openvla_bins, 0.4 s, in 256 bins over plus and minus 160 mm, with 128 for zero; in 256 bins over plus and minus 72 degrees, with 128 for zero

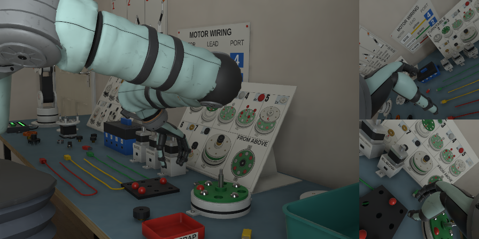R -19 107 988, 0 99 16, 86 -8 50, 32, tips 12 17 105, 20 62 105, 5 61 105. L -338 -212 1157, 0 99 15, -64 11 -76, 81, tips 13 10 103, 18 -89 104, 3 -90 105. Base. Camera 339, 0 -99 -16

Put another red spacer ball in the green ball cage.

111 136 154 128 143 131 102 128 128 128 128 128 128 128 128 128 128 128 128 128 128 128 255 128 128 128 128 128 128 128 128 128 128 128 128
